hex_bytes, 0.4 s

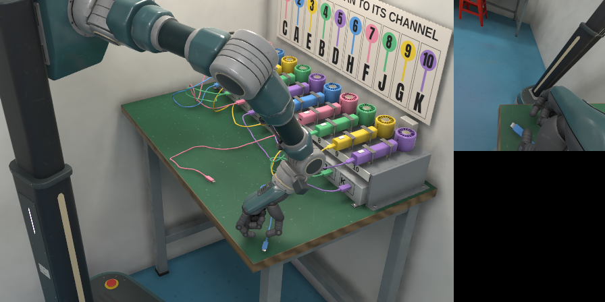R 80 871 953, 6 98 -21, -100 6 2, 11, tips 18 28 106, 17 66 108, 6 43 74, -10 40 66, -22 39 59. Base. Camera 892, 0 55 83, 100 0 0

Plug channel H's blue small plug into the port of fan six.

7CC7C881B7D280C8C5E13800800800800800800800800800800800800800800800800800800
